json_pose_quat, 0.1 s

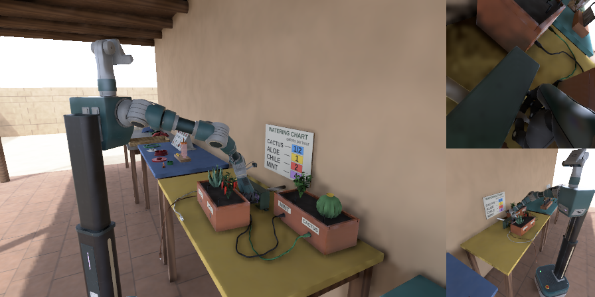R 447 -531 28, 17 13 -98, -65 -73 -21, 1, tips 17 34 106, 19 57 108, 6 45 63, -10 43 56, -22 42 51. Base. Camera -772 -873 626, 91 36 -23, 37 -93 -1
{"arm": {"position": [0.447, -0.531, 0.028], "rotation": [0.093, -0.929, 0.355, -0.056], "gripper": 0.001, "thumb": [0.017, 0.034, 0.106], "index": [0.019, 0.057, 0.108], "middle": [0.006, 0.045, 0.063], "ring": [-0.010, 0.043, 0.056], "little": [-0.022, 0.042, 0.051]}, "base": [0.000, 0.000, 0.000]}

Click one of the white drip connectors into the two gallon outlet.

{"arm": {"position": [0.449, -0.529, 0.022], "rotation": [0.097, -0.929, 0.352, -0.057], "gripper": 0.000, "thumb": [0.019, 0.052, 0.096], "index": [0.022, 0.041, 0.098], "ring": [-0.011, 0.044, 0.055]}}
